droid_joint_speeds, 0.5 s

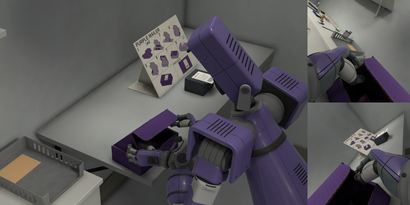R joints 45 36 -60 130 -50 -86 156, 493 -111 122, 90 38 -21, 40 -92 6, 0, tips 16 39 124, 21 54 127, 4 53 125, -12 52 120. L joints 32 26 -45 129 -54 -74 145, 492 105 119, 90 -38 -22, -40 -91 -6, 27, tips 15 -27 125, 21 -70 125, 4 -67 126, -12 -66 121. Torso joints 374. Base. Camera -507 1188 1273, 54 -64 -54, -77 -64 0

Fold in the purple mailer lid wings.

[0.00, 0.00, 0.00, 0.00, 0.00, 0.00, 0.00, 1.00, 0.000, -0.002, 0.000, -0.001, -0.005, -0.003, 0.000, 0.000, 0.000, 0.000, 0.000, 0.000, -0.20, 0.32, -0.01, 0.22, 0.04, 0.19, 0.13, 0.68, 0.000, 0.005, 0.000, 0.001, 0.001, 0.003, 0.000, -0.007, 0.001, 0.000, -0.006, 0.000, 0.000, 0.000, 0.000, 0.000]
